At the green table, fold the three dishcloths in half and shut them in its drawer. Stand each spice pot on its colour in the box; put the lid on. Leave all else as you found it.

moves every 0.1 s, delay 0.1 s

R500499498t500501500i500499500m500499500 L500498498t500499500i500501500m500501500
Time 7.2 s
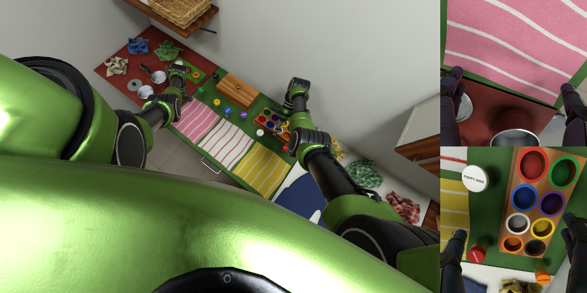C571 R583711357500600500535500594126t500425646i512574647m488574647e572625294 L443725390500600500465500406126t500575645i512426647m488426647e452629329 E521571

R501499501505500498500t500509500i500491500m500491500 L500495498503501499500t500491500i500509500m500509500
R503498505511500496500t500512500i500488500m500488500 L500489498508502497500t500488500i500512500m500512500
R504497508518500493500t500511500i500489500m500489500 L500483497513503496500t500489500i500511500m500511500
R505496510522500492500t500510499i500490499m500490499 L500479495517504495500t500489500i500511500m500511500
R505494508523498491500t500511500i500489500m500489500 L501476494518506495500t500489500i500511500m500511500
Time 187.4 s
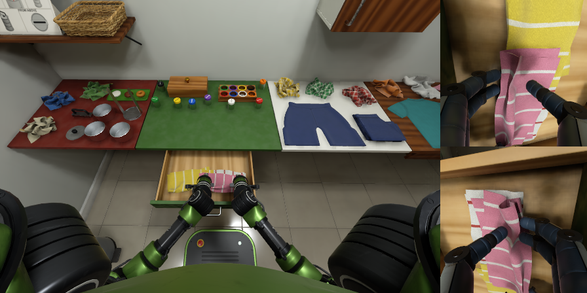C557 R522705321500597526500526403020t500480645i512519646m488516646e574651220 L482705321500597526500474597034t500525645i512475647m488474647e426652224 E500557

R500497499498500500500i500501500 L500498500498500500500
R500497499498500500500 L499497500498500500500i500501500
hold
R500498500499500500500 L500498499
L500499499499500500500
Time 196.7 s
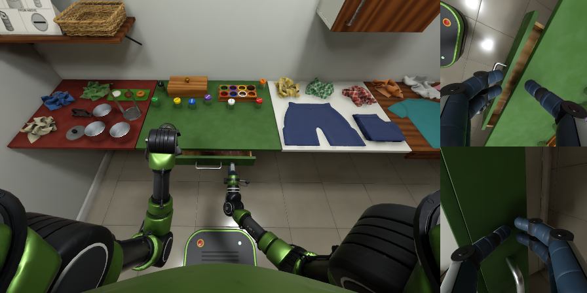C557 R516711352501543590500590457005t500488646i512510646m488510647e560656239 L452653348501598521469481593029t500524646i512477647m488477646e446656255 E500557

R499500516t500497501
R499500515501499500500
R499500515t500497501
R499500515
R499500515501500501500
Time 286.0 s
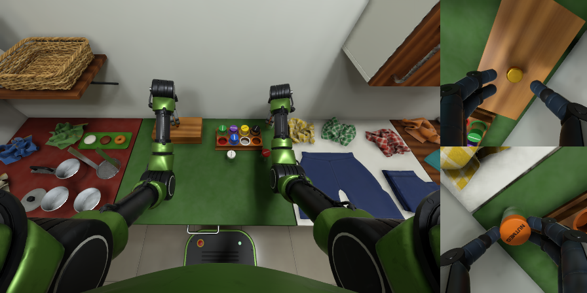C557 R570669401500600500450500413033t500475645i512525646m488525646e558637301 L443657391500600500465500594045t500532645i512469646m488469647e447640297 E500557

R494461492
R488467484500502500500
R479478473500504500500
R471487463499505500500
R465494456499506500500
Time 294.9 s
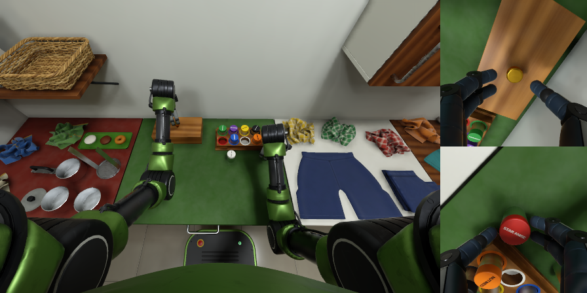C557 R558676353500600500445500417043t500469645i512529646m488529646e554656260 L443657392500600500465500594045t500532645i512469646m488469647e447640298 E500557

Rt500504500i500496500m500495500
Rt500504500i500496500m500496500
Rt500499500i500496500m500499500
Rt500501500i500499500m500499500
Rt500506499i500496499m500495499
Rt500512497i500493498m500492498
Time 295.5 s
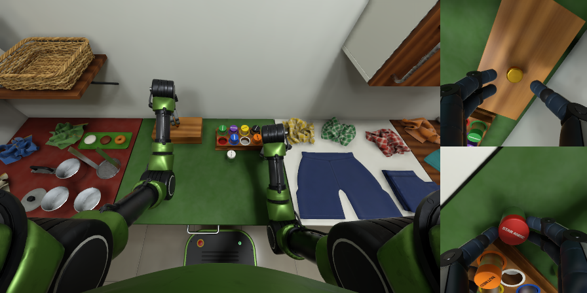C557 R558676353500600500445500417035t500472645i512525647m488525647e554656260 L443657392500600500465500594045t500532645i512469646m488469647e447640298 E500557

Rt500509497i500494498m500493498
Rt500509498i500493498m500492498
hold
hold
R500493499
R500485499
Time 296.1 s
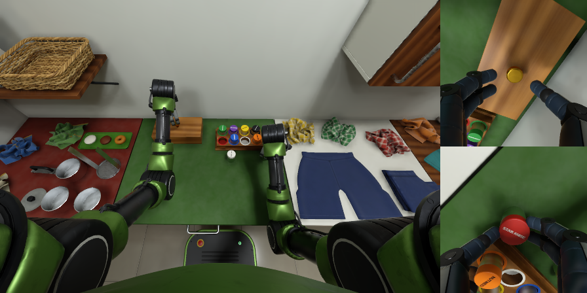C557 R558676353500600500445500417034t500474645i512525646m488525646e554656260 L443657392500600500465500594045t500532645i512469646m488469647e447640298 E500557

R500474500
R500465500
R500459499
R499458499t500510497i500492498m500491498
R494461501t500512497i500491498m500490498
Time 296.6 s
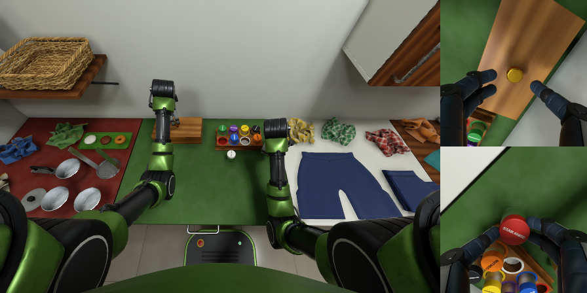C557 R558667354500600500445500417034t500474645i512525646m488525646e554655264 L443657392500600500465500594045t500532645i512469646m488469647e447640298 E500557

R487466504t500512496i500490497m500489497
R475475509
R463483513
R453491517
R447496519
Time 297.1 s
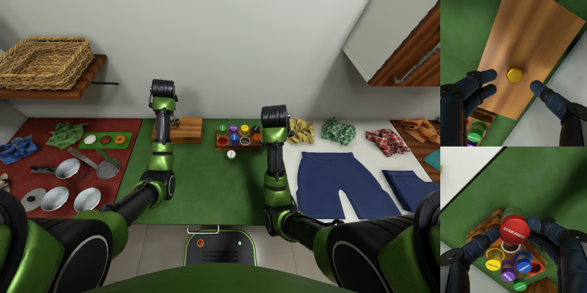C557 R552655356500600500445500417033t500474645i512524646m488524647e551652273 L443657392500600500465500594045t500532645i512469646m488469647e447640298 E500557

R444498520
R443498520
R443499520
R443499521
R443499521
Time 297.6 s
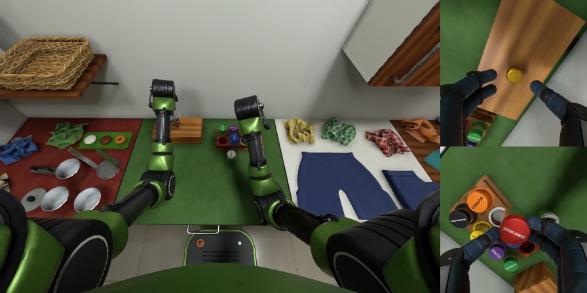C557 R533654363500600500445500417033t500474645i512524646m488524647e543648282 L443657391500600500465500594045t500532645i512469646m488469647e447640298 E500557

R444499521
R448501518
R455504516
R467509511
R479514507
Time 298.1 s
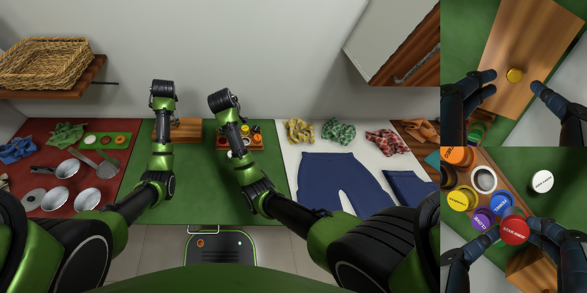C557 R510655372500600500445500417033t500474645i512524646m488524647e533642290 L443657391500600500465500594045t500532645i512469646m488469647e447640297 E500557

R489519503
R496521501
R499519500
R500515499
R501509499
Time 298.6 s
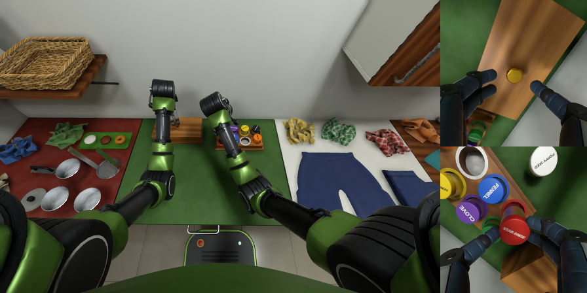C557 R504662374500600500445500417033t500474645i512524646m488524647e531641290 L443657391500600500465500594045t500532645i512469646m488469647e447640297 E500557

hold
R501501499
hold
hold
R500501499
R500502498
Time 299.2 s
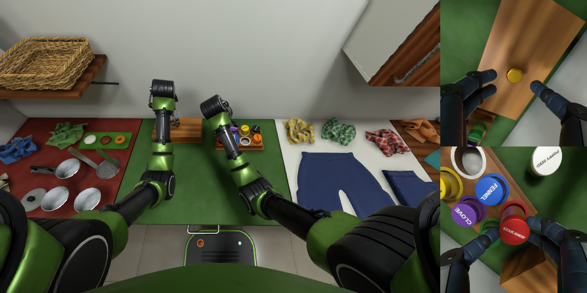C557 R504664374500600500445500417033t500474645i512524646m488524647e532642289 L443657391500600500465500594045t500532645i512469646m488469647e447640297 E500557

R500504498
R500506498
R500508499
R501510499
R501512499
